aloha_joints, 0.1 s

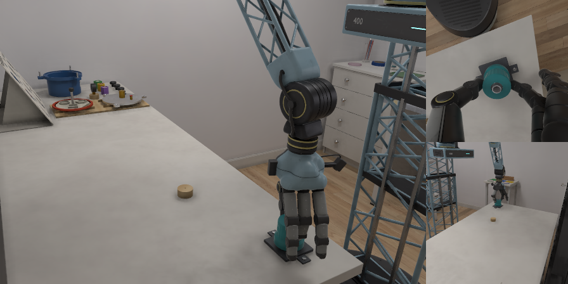R joints 11 75 39 120 -104 39 32, 502 213 67, 1 0 -100, 23 97 0, 52, tips 0 -39 176, 30 94 176, 0 36 178, -30 95 176. Torso joints 773. Base. Camera 925 796 539, -34 -86 -38, -93 36 3
[0.197, 1.313, 0.686, 2.089, -1.817, 0.685, 0.551, 0.34, 0.000, -0.039, 0.176, 0.030, 0.094, 0.176, 0.000, 0.036, 0.178, -0.030, 0.095, 0.176, 0.773, 0.000, 0.000, 0.000]

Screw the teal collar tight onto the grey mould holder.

[0.217, 1.331, 0.710, 2.092, -1.831, 0.714, 0.779, 0.25, 0.000, -0.018, 0.170, 0.030, 0.095, 0.176, 0.000, 0.007, 0.168, -0.030, 0.095, 0.177, 0.774, 0.000, 0.000, 0.000]
